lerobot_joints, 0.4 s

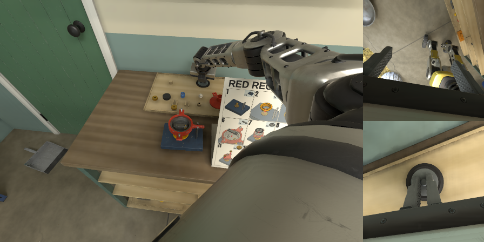R joints 68 49 -102 40 -108 44 -115, 548 -581 827, 28 -41 -87, -83 -56 0, 12. L joints -3 124 36 118 -45 98 -137, 292 278 1247, 0 0 -100, 0 -100 0, 110. Torso joints 474. Base. Head -41 51. Camera 98 -49 1342, 48 -41 -77, -65 -76 0
{"right_j1.pos": 68.0, "right_j2.pos": 48.6, "right_j3.pos": -101.6, "right_j4.pos": 40.3, "right_j5.pos": -108.3, "right_j6.pos": 43.6, "right_j7.pos": -114.6, "right_grip.pos": 11, "left_j1.pos": -3.2, "left_j2.pos": 124.2, "left_j3.pos": 36.3, "left_j4.pos": 117.7, "left_j5.pos": -44.9, "left_j6.pos": 97.6, "left_j7.pos": -136.8, "left_grip.pos": 100, "t1.pos": 474.3, "forward.pos": 0.0, "left.pos": 0.0, "turn_left.pos": 0.0, "pan.pos": -40.5, "tilt.pos": 50.8}

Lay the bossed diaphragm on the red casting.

{"right_j1.pos": 70.0, "right_j2.pos": 50.8, "right_j3.pos": -102.1, "right_j4.pos": 44.3, "right_j5.pos": -109.9, "right_j6.pos": 45.2, "right_j7.pos": -112.9, "right_grip.pos": 0, "left_j1.pos": -3.1, "left_j2.pos": 124.1, "left_j3.pos": 36.2, "left_j4.pos": 117.7, "left_j5.pos": -44.9, "left_j6.pos": 97.7, "left_j7.pos": -136.8, "left_grip.pos": 100, "t1.pos": 474.2, "forward.pos": 0.0, "left.pos": 0.0, "turn_left.pos": 0.0, "pan.pos": -40.5, "tilt.pos": 50.8}
